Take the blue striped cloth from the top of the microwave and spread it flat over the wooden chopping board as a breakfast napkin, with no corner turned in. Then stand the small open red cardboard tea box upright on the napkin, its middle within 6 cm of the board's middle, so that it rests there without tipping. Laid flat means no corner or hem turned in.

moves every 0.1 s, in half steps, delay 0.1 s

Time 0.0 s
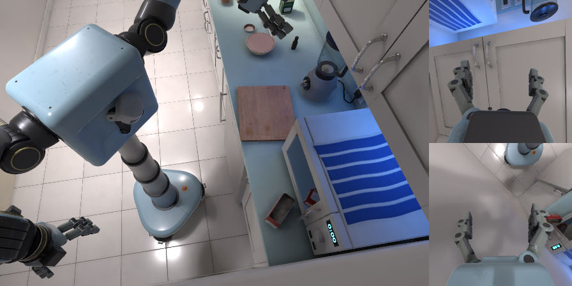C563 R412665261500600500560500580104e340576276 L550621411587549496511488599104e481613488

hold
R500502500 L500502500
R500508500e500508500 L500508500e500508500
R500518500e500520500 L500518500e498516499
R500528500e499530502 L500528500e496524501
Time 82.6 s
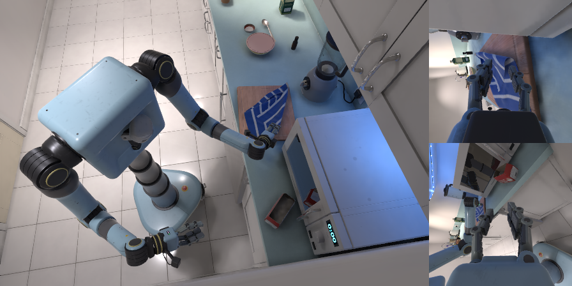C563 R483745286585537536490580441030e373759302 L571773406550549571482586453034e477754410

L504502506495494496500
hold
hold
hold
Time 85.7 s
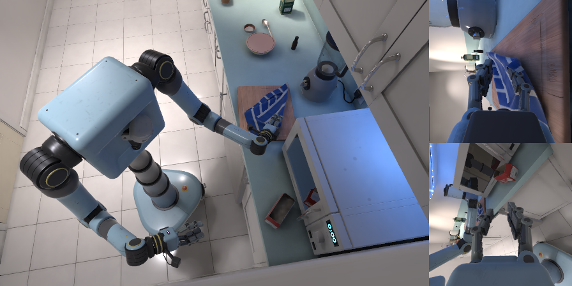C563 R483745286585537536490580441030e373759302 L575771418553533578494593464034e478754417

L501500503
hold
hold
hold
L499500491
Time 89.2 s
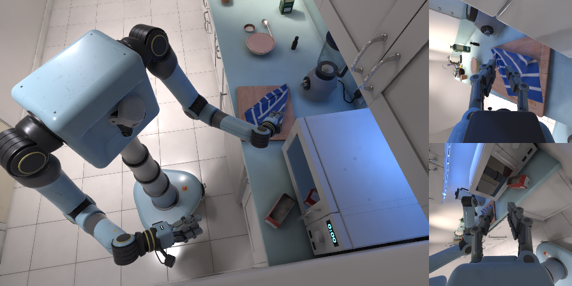C563 R483716286585537536490580441030e374731301 L568740404549550571504581441020e476726408

R498480499e495470507 L500480500e498468499
hold
R500500500
hold
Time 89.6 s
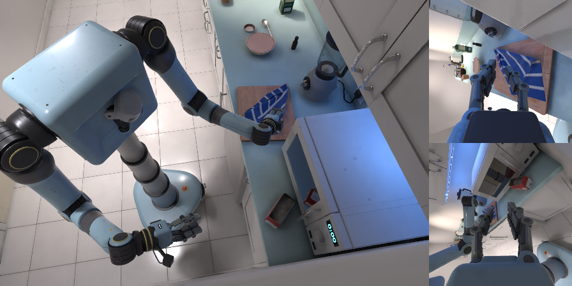C563 R483711286585537536490580441030e373724302 L568736404549550572504581441021e476720408

hold
hold
L492504510487494489500
L483514524474486478495
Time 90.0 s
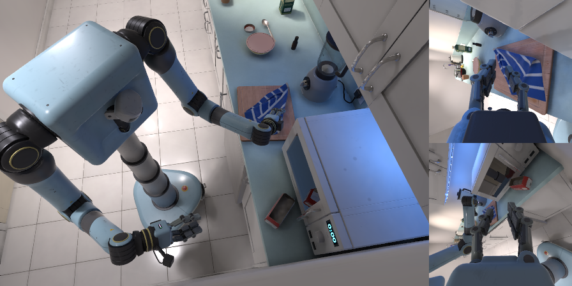C563 R483711286585537536490580441030e373725302 L568736404549551571507579439020e475720409

L465530549465482473500
L452540570464482470492
L442548579462482469500
L441550581460480469497
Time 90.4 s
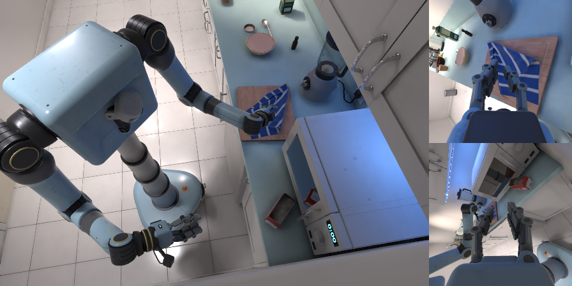C563 R483711286585537536490580441030e373725302 L561742414552557564526561425012e470722422

L446552580460480469500
L450556580461480467500
L453562577462480469500
L459564572464480470500
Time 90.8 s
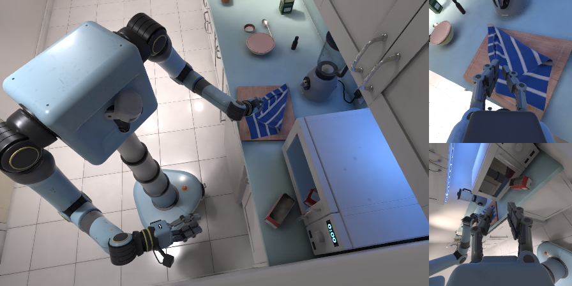C563 R483711286585537536490580441030e373725302 L549755432558561554549526417007e457716455

L468558561465482473500
L477550547468486476503
L485534531480490484503
L489520519
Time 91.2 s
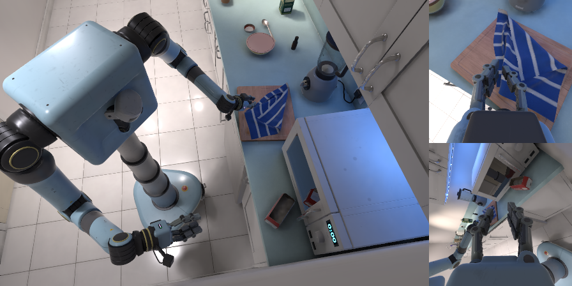C563 R483711286585537536490580441030e373725302 L545765441563562547559501419010e452710466

L495508509498500499497
hold
hold
hold
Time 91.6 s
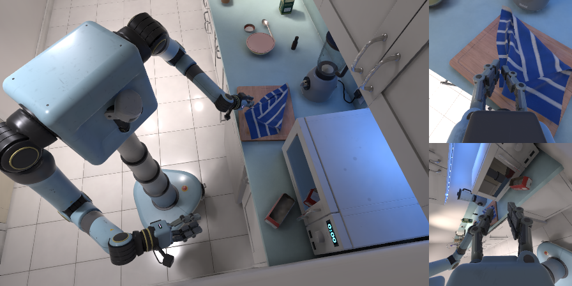C563 R483711286585537536490580441030e373725302 L544767443563562547560499420004e451709468

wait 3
L506504500501498496505
L514512503500496494508
L526524505499494491500
L532532505497496490500
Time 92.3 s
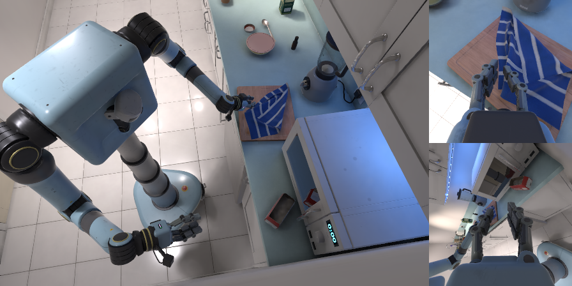C563 R483711286585537536490580441030e373725302 L546769444564560548561498421012e451710466

L527534501498496493500
L514530497499498496500
L504522495
L499514497
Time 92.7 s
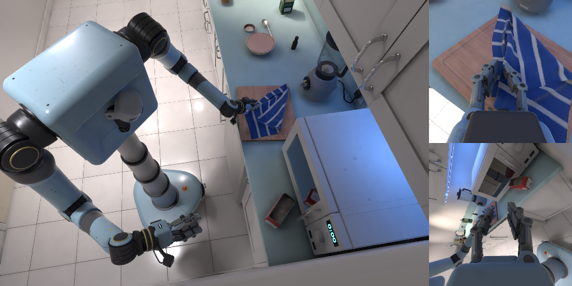C563 R483711286585537536490580441030e373725302 L550776444565557549563495423012e452714459

L500506500
hold
L500500500
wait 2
L500504500
L499506502
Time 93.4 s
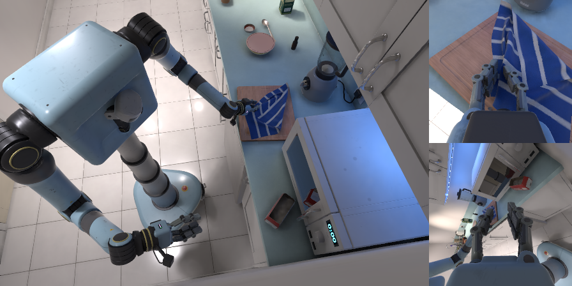C563 R483711286585537536490580441030e373725302 L550777444566557549563494423012e452715458

L495506509500504500500
L489506519500510500500
L480504531500518500500
L477502541501522498500
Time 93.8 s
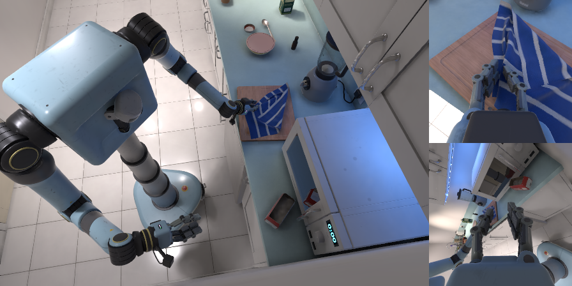C563 R483711286585537536490580441030e373725302 L549777445568557546559494420010e450712463

L476502542499524497500
L480502539500522500500
L486502527500514500500
hold
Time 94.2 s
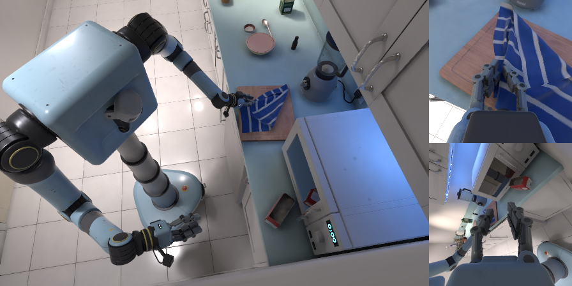C563 R483711286585537536490580441030e373725302 L545777453575556535546494411010e447703475

hold
hold
hold
L499502504502504501506
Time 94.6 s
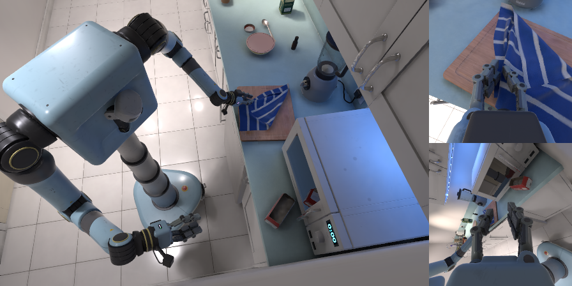C563 R483711286585537536490580441030e373725302 L545777453575556534545494411010e447703475

L498502506504508501517
L497502508506512502500
L497502509506514502515
L498502512504514501500
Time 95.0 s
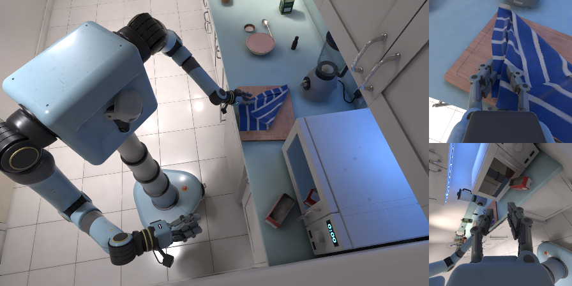C563 R483711286585537536490580441030e373725302 L544777454577556532541496409026e447702476

L497502514501516503516
L499502515501516503500
L501504515502514501517
L503504514502514501500
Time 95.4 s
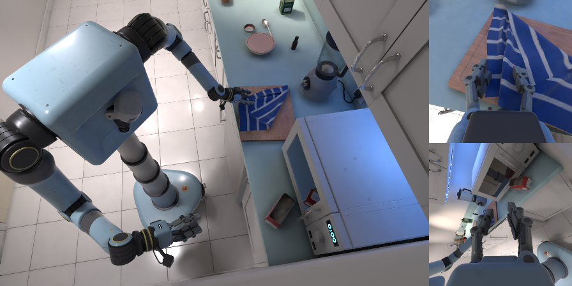C563 R483711286585537536490580441030e373725302 L544777456579556525531498405051e448697480

L503504514502514501517
L505504515500514500500
L505504515500514500512
L506504513500512500500
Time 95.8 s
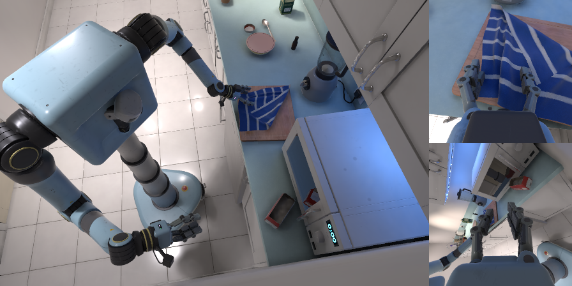C563 R483711286585537536490580441030e373725302 L545778458581555518521500402077e449694483

L507504511500510500500
L506504508499508502500
hold
L503504503498502499500
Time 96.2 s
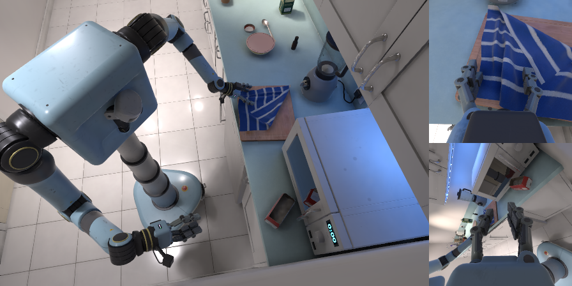C563 R482711286585537536490580441030e373725302 L546778460582556512514501401085e451691485

hold
hold
hold
L499500508494500500503
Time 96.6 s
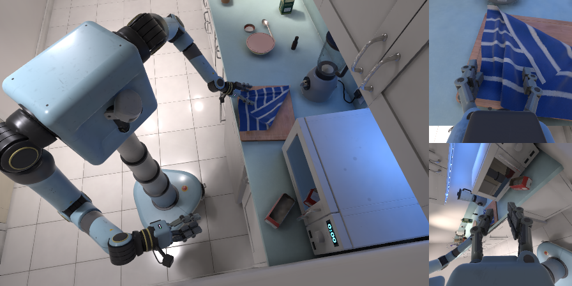C563 R482711286585537536490580441030e373725302 L546778461582555511513501401085e451691485

L497498514489500500506
L494496523485502499500
L491496526484504498500
L487498529488508498500
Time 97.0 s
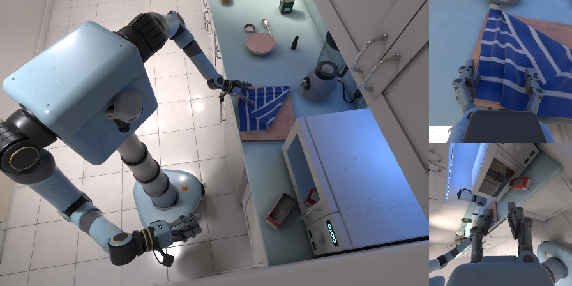C563 R483711286585537536490580441030e373725302 L546778463583556508513495401092e452687488

L487500525494512500503
L489502519497510501500
L493500514500508500500
L495492507
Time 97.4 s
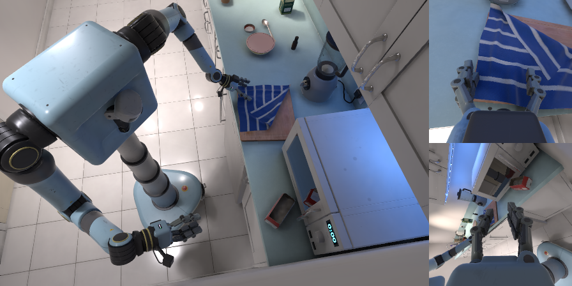C563 R483711286585537536490580441030e373725302 L543777468583556499506490401096e453681491

L499482504
L501468498499496502500
L503458491501490503487
L511448476504478506500
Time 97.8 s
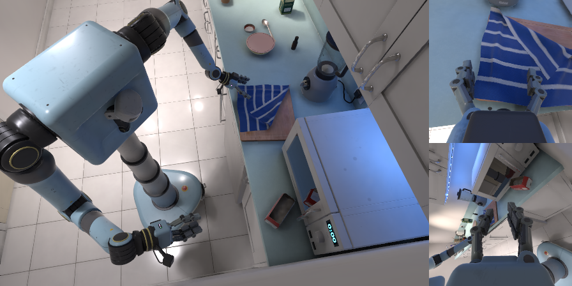C563 R483711286585537536490580441030e373725302 L543773468583556499506490401100e458674494

L517444464507466509474
L521458446509458512500
L526478433510454514482
L527492425510452514500
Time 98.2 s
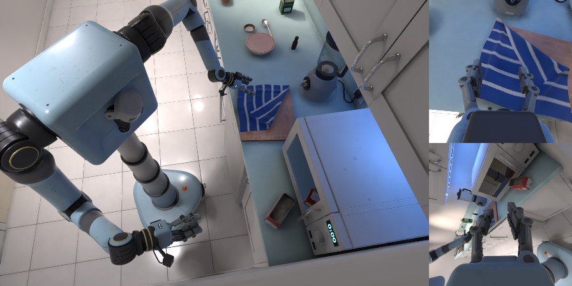C563 R483711286585537536490580441030e373725302 L546764460576561522530496405070e464678491

L526498422507454515479
L525506420507454515500
L522512421510456514500
L517514430510456514500
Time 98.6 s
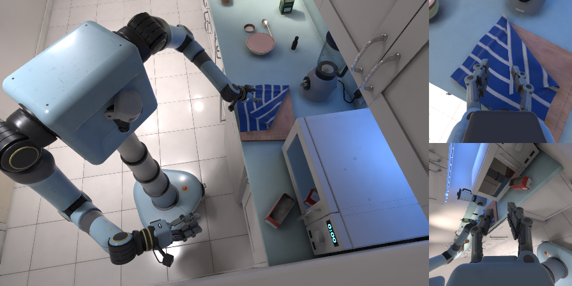C563 R483711286585537536490580441030e373725302 L551764445558566548560506420045e461709465

L509514446509458512500
R499498502500500500500 L504510465507464509500
L500506481506474508500
L501500492502484505500
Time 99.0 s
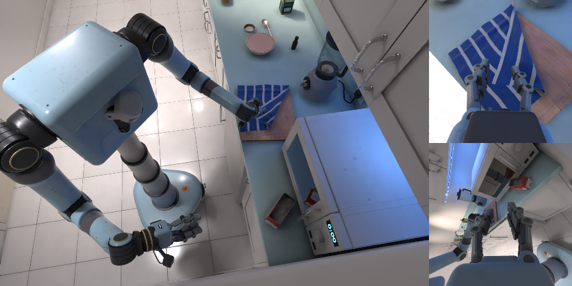C563 R483711286585537536490580441030e373725302 L553766435537567564578516439045e468719443

L501498498502494501500
R498500499
L499500502
hold
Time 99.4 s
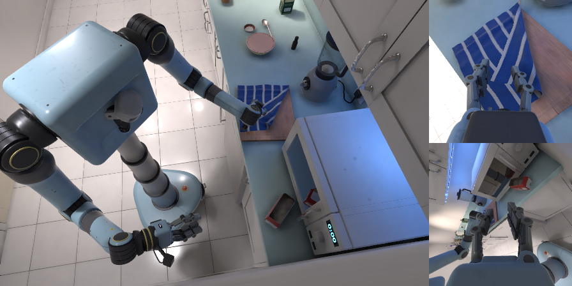C563 R483711286585537536490580441030e373725302 L553766434533567567580518443045e469719441

hold
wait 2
L499500502
hold
hold
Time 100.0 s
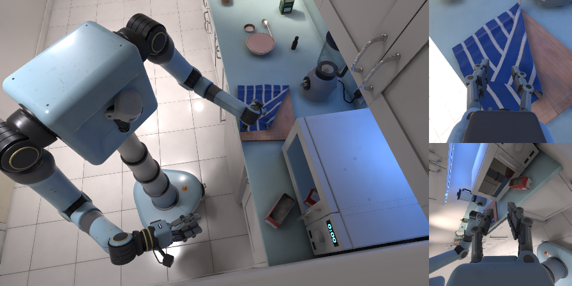C563 R483711286585537536490580441030e373725302 L553766435533567567580517443045e469719441

hold
L504514499
L508530501
L509546499
L508548501
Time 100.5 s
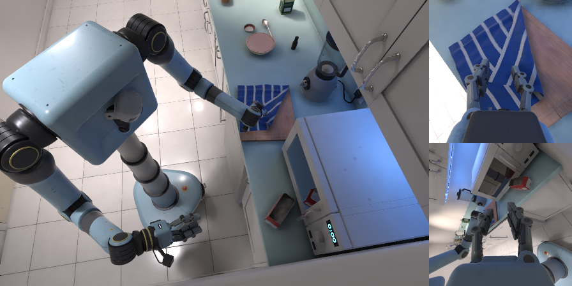C563 R483711286585537536490580441030e373725302 L555770435533567567580518443045e469719440

L506540500
L504526501
L500512500
hold
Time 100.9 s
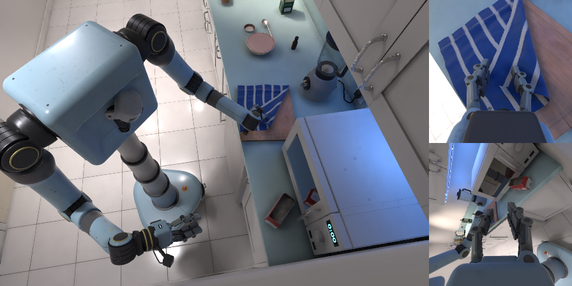C563 R483711286585537536490580441030e373725302 L556778435533567567580518443045e470720436

hold
hold
hold
L501500498499502502497
L503502499501502503489
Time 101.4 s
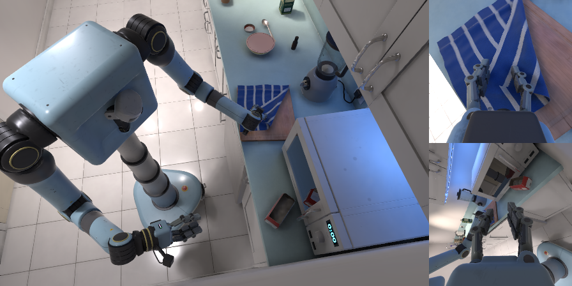C563 R483711286585537536490580441030e373725302 L556778435533567566580518443043e470720436

L507502498502504505500
L508502494504508508490
L511502493505510510490
L510502495505510510500
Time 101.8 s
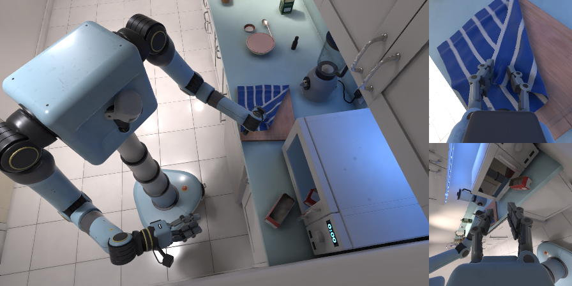C563 R483711286585537536490580441030e373725302 L557778434533567567577522440024e471720435

L507502498504508508500
L503500499
hold
hold
